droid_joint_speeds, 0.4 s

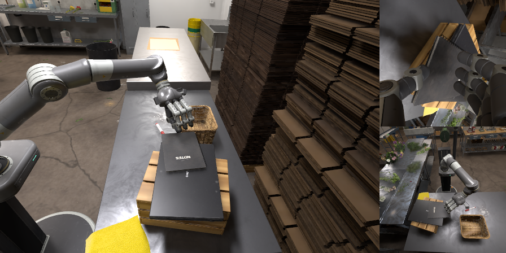R joints -7 47 27 54 -96 100 63, 818 58 231, 36 -62 -70, 35 -60 72, 45, tips 0 -35 176, 30 33 178, 0 33 178, -30 33 178. Torso joints 788. Camera 726 -627 761, 15 78 -61, 99 -14 6

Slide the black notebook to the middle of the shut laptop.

[0.29, -0.07, 0.09, 0.06, 0.23, -0.18, -0.12, 0.70, 0.000, 0.000, 0.000, 0.000, 0.000, 0.000, 0.000, 0.000, 0.000, 0.000, 0.000, 0.000, 0.000]
